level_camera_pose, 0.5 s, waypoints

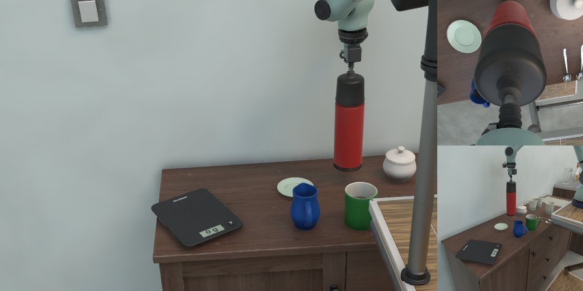R 300 634 1523, 0 100 0, 100 0 2, 0. Camera 947, -3 47 88, 100 6 0
R575659631500600500600500502000

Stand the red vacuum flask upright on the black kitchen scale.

R529653615500600500600500502000
